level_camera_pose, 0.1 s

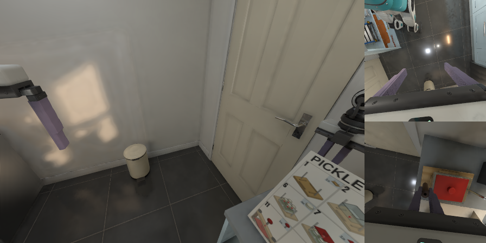R 518 380 323, 0 100 0, 40 0 -92, 22. L -347 192 212, 0 100 0, -97 0 -26, 128. Base. Camera 523, 0 51 86, 100 0 0
R630595331500600500540500408022 L413548303500600500403500474128 B500500500

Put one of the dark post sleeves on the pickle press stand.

R630602331500600500540500408016
